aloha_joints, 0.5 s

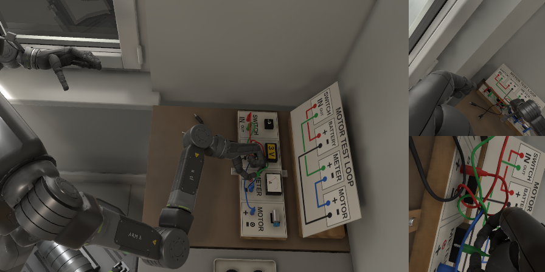R joints 30 29 -39 92 -29 -90 13, 523 -374 69, -4 -87 -50, 100 -6 4, 0, tips 18 35 107, 19 56 109, 7 45 63, -10 43 55, -22 42 50. L joints -30 36 12 131 106 -36 15, 309 165 190, 7 -99 -15, -100 -7 -6, 96, tips 15 12 123, 21 -106 124, 4 -106 125, -13 -107 122, -28 -104 102. Torso joints 320. Base. Camera -4 -612 1202, 38 34 -86, 73 -68 6
[-0.519, 0.635, 0.215, 2.292, 1.859, -0.625, 0.258, 1.00, 0.015, 0.012, 0.123, 0.021, -0.106, 0.124, 0.004, -0.106, 0.125, -0.013, -0.107, 0.122, -0.028, -0.104, 0.102, 0.523, 0.500, -0.682, 1.605, -0.499, -1.573, 0.223, 0.00, 0.018, 0.035, 0.107, 0.019, 0.056, 0.109, 0.007, 0.045, 0.063, -0.010, 0.043, 0.055, -0.022, 0.042, 0.050, 0.320, 0.000, 0.000, 0.000]

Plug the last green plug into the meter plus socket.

[-0.519, 0.635, 0.215, 2.292, 1.859, -0.625, 0.258, 1.00, 0.015, 0.012, 0.123, 0.021, -0.106, 0.124, 0.004, -0.106, 0.125, -0.013, -0.107, 0.122, -0.028, -0.104, 0.102, 0.477, 0.481, -0.704, 1.663, -0.541, -1.626, 0.239, 0.00, 0.018, 0.043, 0.103, 0.020, 0.048, 0.104, 0.007, 0.045, 0.063, -0.010, 0.044, 0.055, -0.022, 0.042, 0.050, 0.320, 0.000, 0.000, 0.000]
